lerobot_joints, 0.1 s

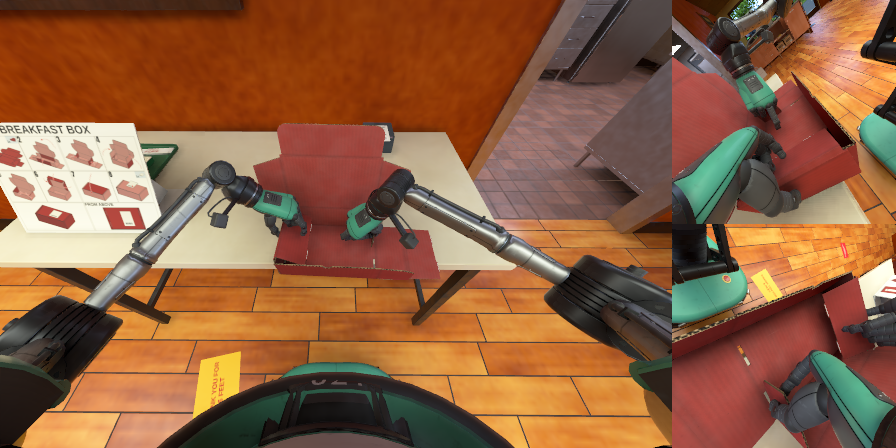R joints 47 34 -61 99 53 -75 -57, 472 -93 834, 39 -34 -86, -18 89 -43, 26, tips 19 31 124, 18 44 123, 0 100 124, -10 43 56, -22 42 51. L joints 32 34 -31 92 80 -79 -62, 457 121 863, 0 -9 -100, -3 100 -9, 31, tips 15 -15 125, 15 -78 125, 6 -43 74, -10 -40 66, -22 -39 60. Torso joints 300. Base. Head 0 48. Camera 106 0 1348, 62 0 -79, 0 -100 0
{"right_j1.pos": 47.3, "right_j2.pos": 34.4, "right_j3.pos": -60.8, "right_j4.pos": 99.2, "right_j5.pos": 52.9, "right_j6.pos": -74.7, "right_j7.pos": -57.4, "right_grip.pos": 27, "right_thumb_x.pos": 19.2, "right_thumb_y.pos": 31.3, "right_thumb_z.pos": 123.6, "right_index_x.pos": 18.0, "right_index_y.pos": 44.4, "right_index_z.pos": 123.2, "right_middle_x.pos": 0.0, "right_middle_y.pos": 100.0, "right_middle_z.pos": 123.9, "right_ring_x.pos": -10.0, "right_ring_y.pos": 43.3, "right_ring_z.pos": 55.8, "right_little_x.pos": -21.6, "right_little_y.pos": 41.6, "right_little_z.pos": 50.7, "left_j1.pos": 32.1, "left_j2.pos": 34.2, "left_j3.pos": -31.1, "left_j4.pos": 92.0, "left_j5.pos": 79.5, "left_j6.pos": -79.4, "left_j7.pos": -61.6, "left_grip.pos": 32, "left_thumb_x.pos": 14.7, "left_thumb_y.pos": -14.6, "left_thumb_z.pos": 124.7, "left_index_x.pos": 15.4, "left_index_y.pos": -77.5, "left_index_z.pos": 125.0, "left_middle_x.pos": 6.3, "left_middle_y.pos": -43.4, "left_middle_z.pos": 74.0, "left_ring_x.pos": -9.8, "left_ring_y.pos": -40.1, "left_ring_z.pos": 65.9, "left_little_x.pos": -21.6, "left_little_y.pos": -38.9, "left_little_z.pos": 59.8, "t1.pos": 299.7, "forward.pos": 0.0, "left.pos": 0.0, "turn_left.pos": 0.0, "pan.pos": 0.1, "tilt.pos": 47.9}

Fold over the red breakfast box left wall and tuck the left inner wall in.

{"right_j1.pos": 47.5, "right_j2.pos": 33.5, "right_j3.pos": -62.0, "right_j4.pos": 97.6, "right_j5.pos": 51.9, "right_j6.pos": -75.9, "right_j7.pos": -57.1, "right_grip.pos": 12, "right_thumb_x.pos": 19.3, "right_thumb_y.pos": 59.6, "right_thumb_z.pos": 111.6, "right_index_x.pos": 21.4, "right_index_y.pos": 25.3, "right_index_z.pos": 113.0, "right_middle_x.pos": 1.6, "right_middle_y.pos": 106.5, "right_middle_z.pos": 124.6, "right_ring_x.pos": -10.4, "right_ring_y.pos": 42.8, "right_ring_z.pos": 55.9, "right_little_x.pos": -21.2, "right_little_y.pos": 41.5, "right_little_z.pos": 51.4, "left_j1.pos": 34.0, "left_j2.pos": 33.8, "left_j3.pos": -33.7, "left_j4.pos": 92.4, "left_j5.pos": 75.6, "left_j6.pos": -80.4, "left_j7.pos": -58.7, "left_grip.pos": 32, "left_thumb_x.pos": 14.8, "left_thumb_y.pos": -14.8, "left_thumb_z.pos": 124.7, "left_index_x.pos": 15.6, "left_index_y.pos": -77.2, "left_index_z.pos": 125.2, "left_middle_x.pos": 6.3, "left_middle_y.pos": -43.4, "left_middle_z.pos": 74.1, "left_ring_x.pos": -9.8, "left_ring_y.pos": -40.1, "left_ring_z.pos": 65.9, "left_little_x.pos": -21.4, "left_little_y.pos": -38.9, "left_little_z.pos": 59.9, "t1.pos": 299.2, "forward.pos": 0.0, "left.pos": 0.2, "turn_left.pos": 0.0, "pan.pos": 0.1, "tilt.pos": 47.9}
